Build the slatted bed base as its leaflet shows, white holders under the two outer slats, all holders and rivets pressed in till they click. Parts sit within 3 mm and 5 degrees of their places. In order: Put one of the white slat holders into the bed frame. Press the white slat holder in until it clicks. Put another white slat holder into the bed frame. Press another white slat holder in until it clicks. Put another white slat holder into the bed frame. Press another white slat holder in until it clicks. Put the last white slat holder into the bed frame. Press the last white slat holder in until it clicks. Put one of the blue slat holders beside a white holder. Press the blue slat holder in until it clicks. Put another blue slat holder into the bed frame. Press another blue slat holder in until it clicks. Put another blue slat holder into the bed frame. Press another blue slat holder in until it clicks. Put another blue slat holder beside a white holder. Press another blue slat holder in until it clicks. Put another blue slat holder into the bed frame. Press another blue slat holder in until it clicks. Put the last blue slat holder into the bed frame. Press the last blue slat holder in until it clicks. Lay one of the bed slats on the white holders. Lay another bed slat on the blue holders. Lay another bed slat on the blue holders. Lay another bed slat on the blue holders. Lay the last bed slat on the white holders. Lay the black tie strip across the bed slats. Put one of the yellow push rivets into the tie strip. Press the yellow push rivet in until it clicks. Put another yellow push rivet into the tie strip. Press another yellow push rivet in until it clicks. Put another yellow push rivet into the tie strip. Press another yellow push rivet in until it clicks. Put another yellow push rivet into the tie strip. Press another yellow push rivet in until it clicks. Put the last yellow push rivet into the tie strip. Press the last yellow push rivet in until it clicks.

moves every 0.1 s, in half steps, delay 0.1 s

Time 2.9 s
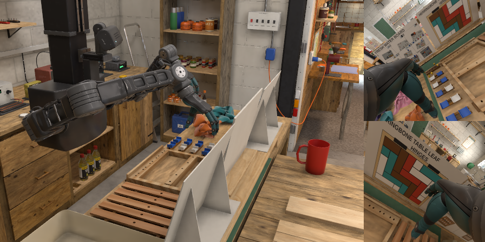C521 R519631573500600501591500459096t515488623i521606624m504606625r487607622e424591527 L505635704500600500409500540096t515512623i521394624m504394625r487393622e438651760

hold
R500498500 L500498500
R500490500e500490500 L500490500e500490500
R500480500e500480500 L500480500e500480500
R500470500e500468500 L500470500e500468500
R500462500e500462500 L500462500e500462500
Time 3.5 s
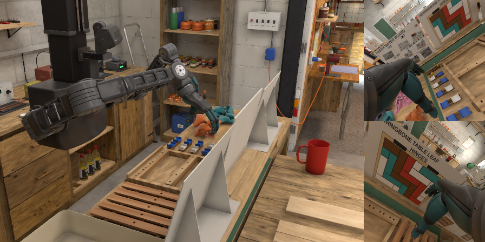C521 R519629573500600501591500459096t515488623i521606624m504606625r487607622e424589527 L505633705500600500409500540096t515512623i521394624m504394625r487393622e438649760

R500452500e500456500 L500452500e503454499
R500444500e499452502 L500444500e506448501
R500450500e499456502 L500450500e504452500
R500456500e500458500 L500458500e502458501
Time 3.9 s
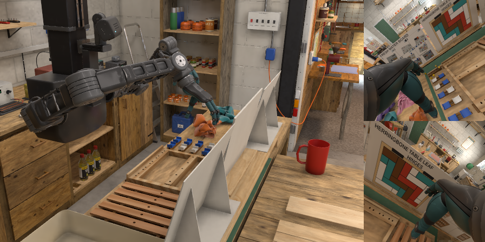C521 R519619573500600501591500459096t515488623i521606624m504606625r487607622e424580527 L505623704501600500409500540096t515512623i521394624m504394625r487393622e439639760

R500460500e500460500 L500460500e500460500
R500460500e500460500 L500460500e500460500
R500462500e500460500 L500462500e500462500
R500462500e500460500 L500464500e498462499
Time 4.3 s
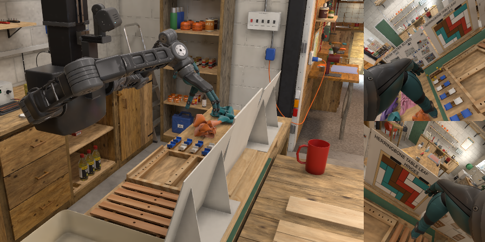C521 R519610573500600501591500459096t515488623i521606624m504606625r487607622e424571528 L505614704500600500409500540096t515512623i521394624m504394625r487393622e439631760

R500458500e500458500 L500460500e500458500
R500458500e500460500 L500458500e500458500
R500460500e500460500 L500458500e500460500
R500462500e500460500 L500460500e500460500
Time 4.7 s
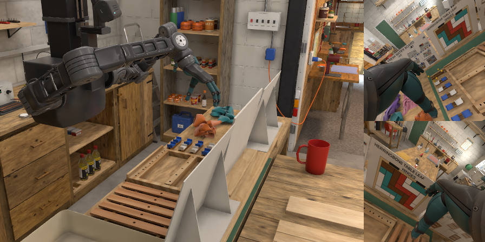C521 R519602573500600501591500459096t515488623i521606624m504606625r487607622e424563528 L505606704500600500409500540096t515512623i521394624m504394625r487393622e439622760

R500462500e500460500 L500462500e500460500
R500462500e500460500 L500462500e500462500
R500458500e500460500 L500460500e500460500
R500458500e500460500 L500460500e500460500
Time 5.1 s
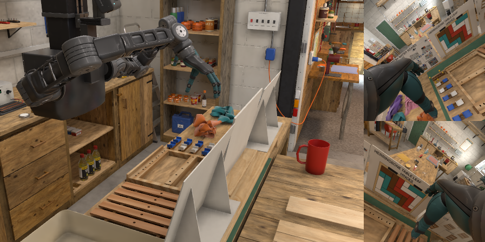C521 R519594573500600501591500459096t515488623i521606624m504606625r487607622e424554528 L505598704500600500409500540096t515512623i521394624m504394625r487393622e439614760

R502462501e500462500 L500462500e498460499
R500464500e500460500 L500462500e500462500
R500462500e500460500 L500460500e500460500
R500458500e500460500 L500458500e500460500
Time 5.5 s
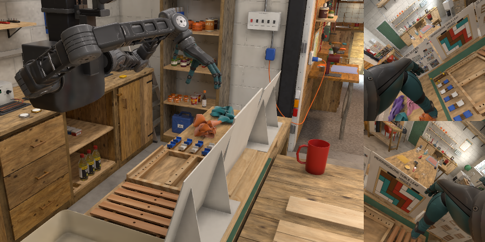C521 R519586573500600501591500459096t515488623i521606624m504606625r487607622e424546528 L505590704500600500409500540096t515512623i521394624m504394625r487393622e439606760

R500458500e500460500 L500460500e500458500
R500460500e500460500 L500462500e500460500
R500462500e500460500 L500462500e500462500
R500464500e501462498 L500462500e498462499
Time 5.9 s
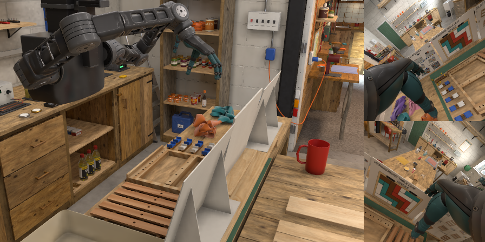C521 R519577573500600501591500459096t515488623i521606624m504606625r487607622e424538528 L505581704500600500409500540096t515512623i521394624m504394625r487393622e439597760

R500468500e502462496 L500468500e494464499
R500476500e501468498 L500478500e493472501
R500488500e500482500 L500488500
hold
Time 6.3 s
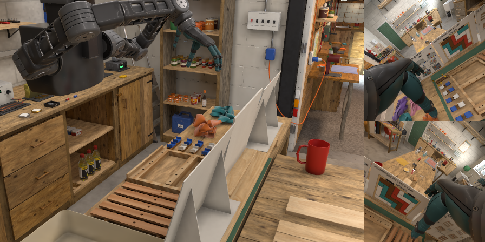C521 R519571573500600501591500459096t515488623i521606624m504606625r487607622e424530527 L505575704500600500409500540096t515512623i521394624m504394625r487393622e438590760

hold
hold
hold
L498506504498504499500
L498514508497510496500
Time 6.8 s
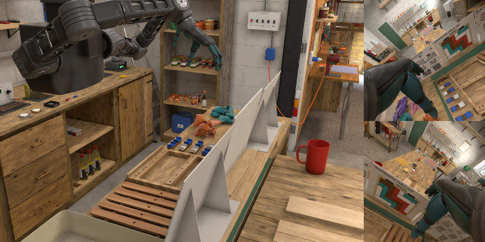C521 R519570573500600501591500459096t515488623i521606624m504606625r487607622e424530527 L505574704500600500409500540096t515512623i521394624m504394625r487393622e438590760

L496524511494518494500
L495530513492522493500
L493538517490526492500
L493542521491528491500
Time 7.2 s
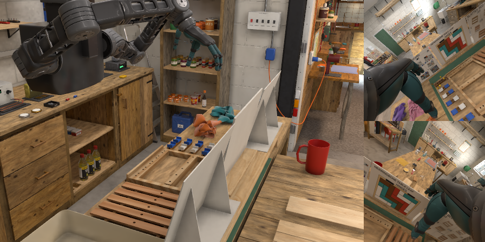C521 R519570573500600501591500459096t515488623i521606624m504606625r487607622e424530527 L505579706504600496414505550096t515512623i521394624m504394625r487393622e433597759

L493540521491528491500
L495536518493524492500
L497530514494520494500
L496524511496516495500
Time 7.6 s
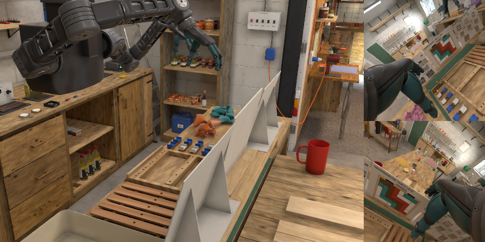C521 R519570573500600501591500459096t515488623i521606624m504606625r487607622e424530527 L504587710509599489426514565096t515512623i521394624m504394625r487393622e426607755

L498516508497512496500
L499510506498508499500
L501504503
hold
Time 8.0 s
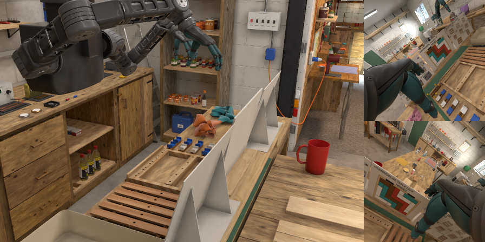C521 R519570573500600501591500459096t515488623i521606624m504606625r487607622e424530527 L503591712510599486432517572096t515512623i521394624m504394625r487393622e424611754

hold
L500500500
B500501499
B500508489
B500519472
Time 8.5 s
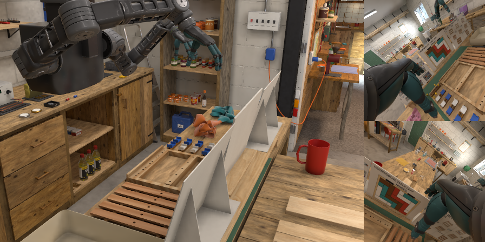C521 R519570573500600501591500459096t515488623i521606624m504606625r487607622e424530527 L504591712509599486433517572096t515512623i521394624m504394625r487393622e424611754

B500532454
B499539443
B497539443
B496532453
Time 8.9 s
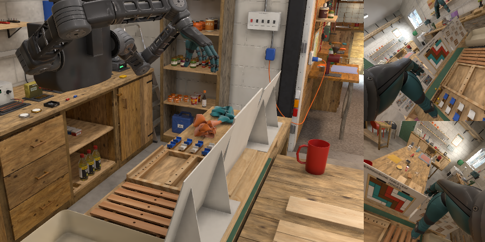C521 R516570567500600501585500447096t515488623i521606624m504606625r487607622e417530534 L519591707507599485443517580096t515512623i521394624m504394625r487393622e442611758

L498502499498500499500 B497519471
hold
hold
L498500499
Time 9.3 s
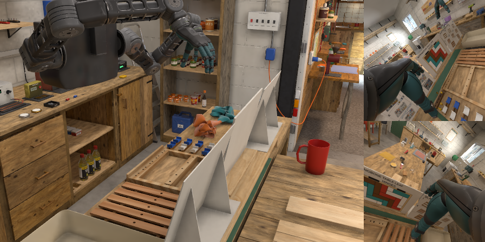C521 R512570565500600501581500441096t515488623i521606624m504606625r487607622e410530540 L526591704506598484449517584096t515512623i521394624m504394625r487393622e457611761

hold
hold
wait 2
Li501500500r500507501
Li502500500m501500500r500533498
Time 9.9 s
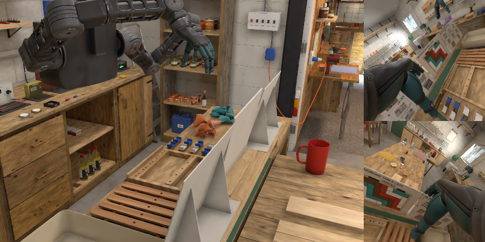C521 R512570565500600501581500441096t515488623i521606624m504606625r487607622e410530540 L525591704507598484449517584096t515512623i521394624m504394625r487393622e456611761

Lm502500500r502561474
Li502500500r502555453
Lr504529451
Lr502507473
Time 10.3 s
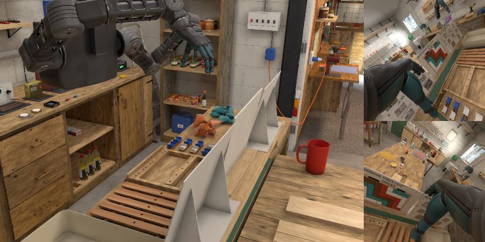C521 R512570565500600501581500441096t515488623i521606624m504606625r487607622e410530540 L525591704507598484449517584096t515512623i524395624m506394625r490458586e456611761

hold
Lr500500495
L498508499500502500500t500490501i500514501m500511500
L495526497500506500500t500488501i500515501m500512500
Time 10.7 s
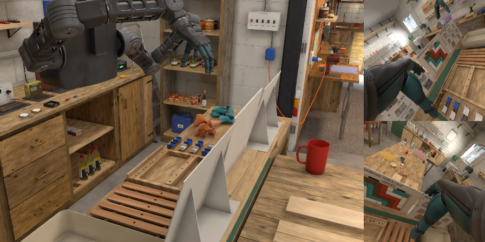C521 R512570565500600501581500441096t515488623i521606624m504606625r487607622e410530540 L525591704507598484449517584096t515512623i524395625m506394625r490460568e456611761

L490548497500512500500t500487501i500513500m500512500
L487570495503518499500t500488500i500511500m500512500
L483588493503524499500t500488500i500505500m500512500
L480600491503528499500t500495500i500505500m500505500
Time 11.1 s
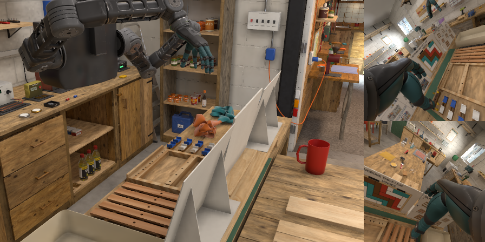C521 R512570565500600501581500441096t515488623i521606624m504606625r487607622e410530540 L523602703505599484458517589068t515495624i524414626m506411625r490460566e451616759

L478606490503528499500t500496500m500504500e449526488
L478608490503528499500t500492500i500505500m500504500r500500499e453520490
L477608492503528499500t500498500i500501500m500502500r500501500e458516488
L477606492503528499500t500489499i499506500m500506499r500500499
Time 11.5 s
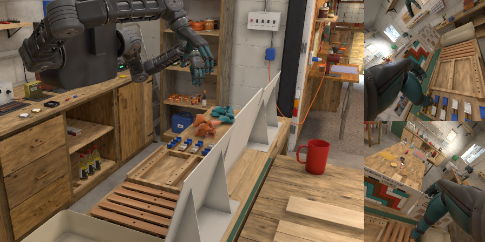C521 R512570565500600501581500441096t515488623i521606624m504606625r487607622e410530540 L519624701503599485477515596054t515487624i524419625m506418625r490460566e441621757

L478606490503528499500t500502500i500499500m500499500r500500501
L480606491503528499500t500503500
L478606490503530499500
L477606492503530499500
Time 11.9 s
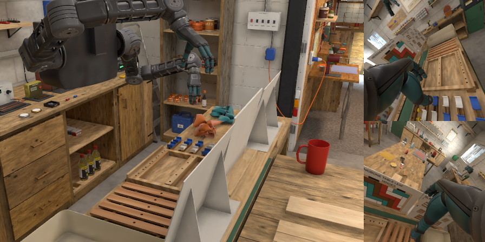C521 R512570565500600501581500441096t515488623i521606624m504606625r487607622e410530540 L514647699500599486497514599054t515487624i524419625m506418625r490460566e435624754

L478606490503528499500
L480606491503528499500
L478608490503528499500
L478608490503528499500
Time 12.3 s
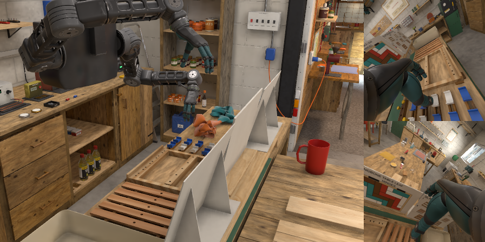C521 R512570565500600501581500441096t515488623i521606624m504606625r487607622e410530540 L510669697498599488518512598056t515488624i524418625m506417625r490460567e434626752

L480604491503528499500
L482596492503526499500
L485586494503520499500
L489572496501512498500
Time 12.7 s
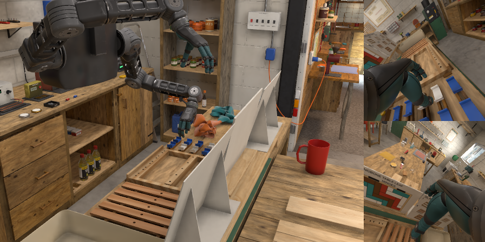C521 R512570565500600501581500441096t515488623i521606624m504606625r487607622e410530540 L506690696496599491537510592056t515488624i524418625m506417625r490460567e437628750

L495556497501506498500
L498538499
L500522500
L500510500500500500500
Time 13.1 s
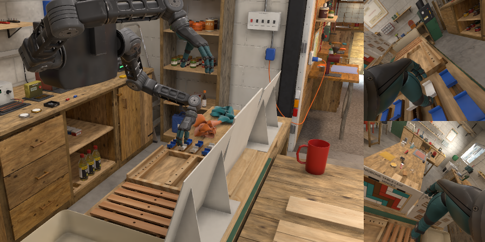C521 R512570565500600501581500441096t515488623i521606624m504606625r487607622e410530540 L505701695496600491541510591056t515488624i524418625m506417625r490460567e439631748

hold
hold
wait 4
L500500496500496500500
L500500488500492500500
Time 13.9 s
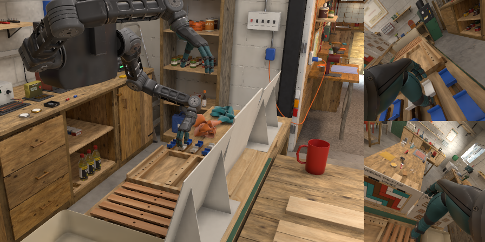C521 R512570565500600501581500441096t515488623i521606624m504606625r487607622e410530540 L505702695496600491541510591056t515488624i524418625m506417625r490460567e439631747

L500502484500490500500
L499502486501490498500
L498502487501490498500
L498502492
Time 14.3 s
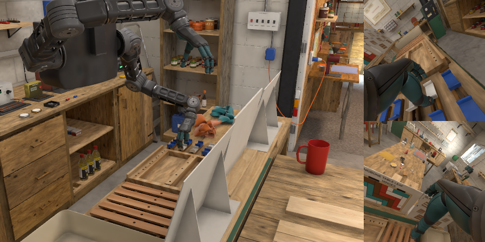C521 R512570565500600501581500441096t515488623i521606624m504606625r487607622e410530540 L505702692497600491535509593056t515488624i524418625m506417625r490460567e438632746

L500500496
hold
hold
hold
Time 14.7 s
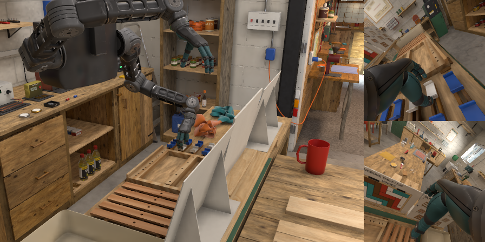C521 R512570565500600501581500441096t515488623i521606624m504606625r487607622e410530540 L505702691498600491532509594056t515488624i524418625m506417625r490460567e437632746

L499514493
L500526488
L499530490
L499526497
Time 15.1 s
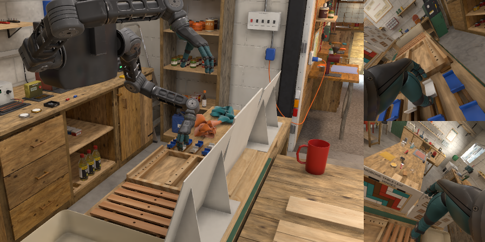C521 R512570565500600501581500441096t515488623i521606624m504606625r487607622e410530540 L505705690498600491532509594056t515488624i524418625m506417625r490460567e437633745

Lt499495500i500505500m500505500
Lt498495501
L492522498i500505500m500505500
Li500505500m500505500
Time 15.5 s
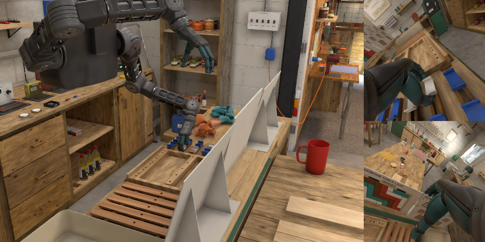C521 R513570565500600501581500441096t515488623i521606624m504606625r487607622e410529540 L505706690499600493532507594050t517486624i524422625m506421625r490460567e437633744

Li500505500m500505500
Lt497496500i500505500m500505500
L490522497t497501500i500500499m501505500
Li500499500m501505500
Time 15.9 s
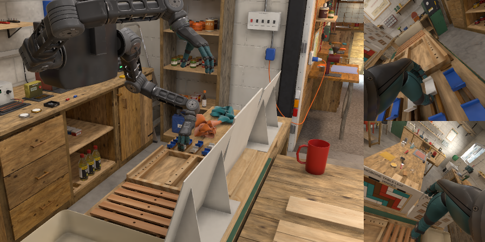C521 R513570565500600501581500441096t515488623i521606624m504606625r487607622e410530540 L506705690499600494532506594044t518485624i524426626m506427625r490460567e437633744

Lm500505500
L492522498494500503500m500506499
Lm500506500
Lm500505500
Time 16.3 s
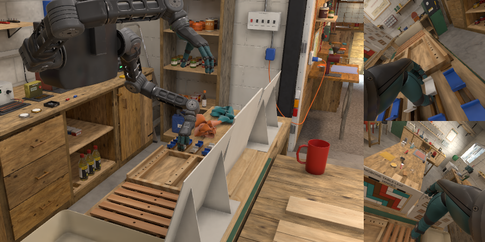C521 R513570565500600501581500441096t515488623i521606624m504606625r487607622e410530540 L505706690499600494532506594043t517486624i524425626m506433625r490460567e437633744

Lm500505500
Lm500506500
Lm500505500
Lm500505500
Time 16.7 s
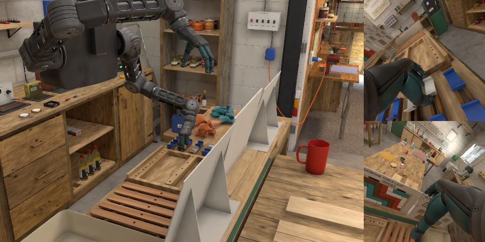C521 R513570565500600501581500441096t515488623i521606624m504606625r487607622e410530540 L505706690499600494532506595039t517486624i524425626m506439626r490460567e437633744

Lm500506500
Lm500506500
Lm500506500
Lt498491500i499505499m500503497r500500499
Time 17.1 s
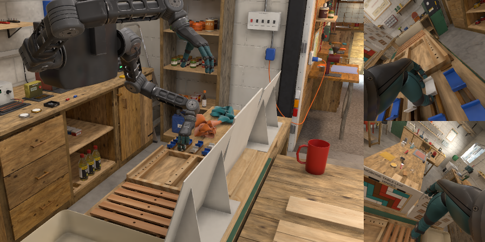C521 R513570565500600501581500441096t515488623i521606624m504606625r487607622e410530540 L505706690499600493532507595037t518487624i524425626m506444626r490460567e437633744

Lt498483499i499508499m499506496r500500497
Lt499477497i499511498m499508495
Li499510498r500500497
Lt499478496i499512498m500505498r500500497
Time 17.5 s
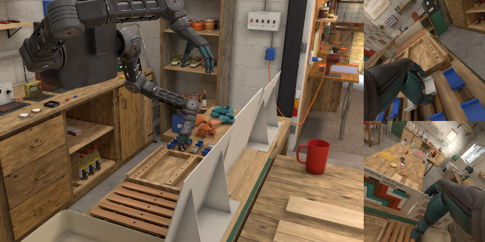C521 R513570565500600501581500441096t515488623i521606624m504606625r487607622e410530540 L506706691499600494532506595030t517484624i524426625m506451623r490460564e437633744

Lt499478496r500500497
Li499513498m500503499r500500497
Lt499478496r500499497
L490520492
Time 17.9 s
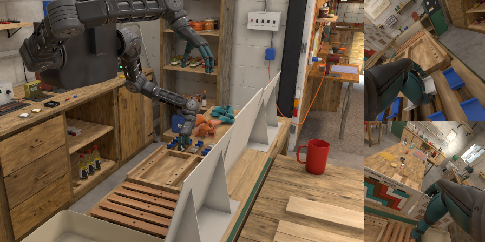C521 R513570565500600501581500441096t515488623i521606624m504606625r487607622e410530540 L506706691499600494532506595027t517483624i524426626m506456621r490460561e437633744

L495510497t499477496i499514497m500501500r500499497
L499502502t499482497i499511498r500500498
L501500503t501495499i500504499r500501500
Lt502503500i499500500m500498500r500500502
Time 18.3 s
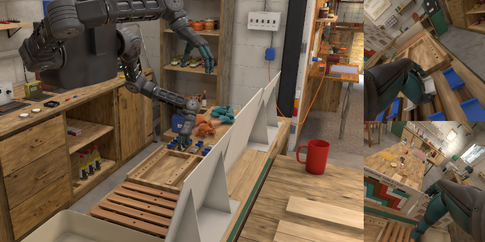C521 R512570565500600501581500441096t515488623i521606624m504606625r487607622e410530540 L506705691498600493532507595025t516481624i524426626m506457621r490459557e438633745

Lt501505500i500498500m500496500r500500502
Lt501507500i500496500m500494501
Lt500515500i500487499m501474503r500501503
Lt499516500i500490499m501469504r500501505
